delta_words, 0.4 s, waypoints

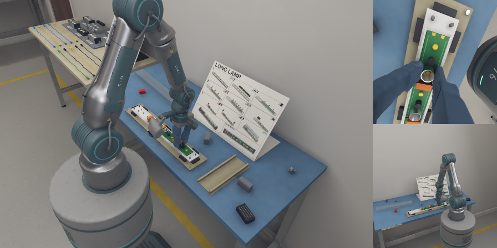R -30 809 841, -8 99 -7, -77 -11 -63, 23. Base. Camera 853, 1 64 77, 100 -1 0

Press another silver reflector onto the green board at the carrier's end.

R right 1 up 1 away 1 tipleft 1 close 23 B500500500
